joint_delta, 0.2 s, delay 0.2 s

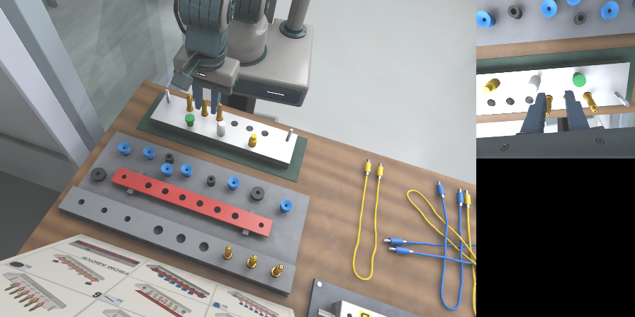R joints 5 3 1 129 0 49 4, 399 -19 107, -1 0 -100, -13 -99 0, 24. Torso joints 474. Camera 812 80 588, -53 -2 -85, -18 98 9

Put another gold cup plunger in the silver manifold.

R459629521329489541569500
